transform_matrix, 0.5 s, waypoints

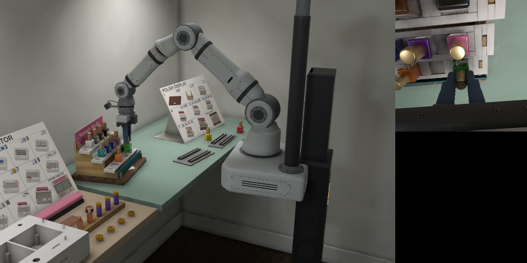R 654 -48 122, 0 0 -100, 8 -100 0, 17. Camera -242 1734 807, 29 -90 -31, -95 -31 1
matrix: 0.997 0.077 0.001 0.654 0.077 -0.997 -0.004 -0.048 0.001 0.004 -1.000 0.122; gripper: 0.017

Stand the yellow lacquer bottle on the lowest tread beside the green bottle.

matrix: 0.998 0.063 -0.003 0.654 0.063 -0.998 -0.004 -0.048 -0.003 0.004 -1.000 0.111; gripper: 0.011
